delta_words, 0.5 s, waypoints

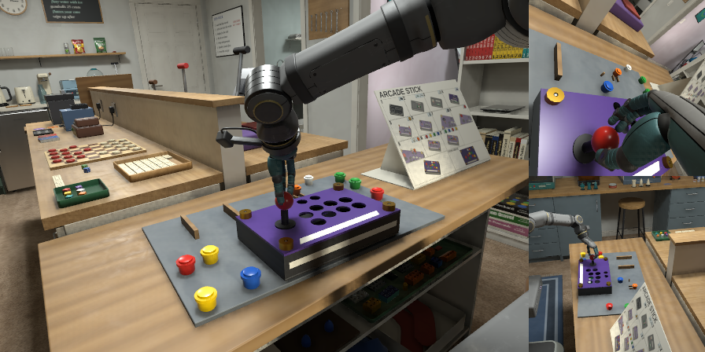R 21 230 581, 0 100 -1, 29 1 96, 33, tips 12 17 104, 20 62 105, 6 62 105. Base. Camera 358, -2 31 95, 100 6 0

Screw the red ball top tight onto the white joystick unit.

R up 1 near 1 ccw 57 close 1t500501500i500500500m500500500 B500500500
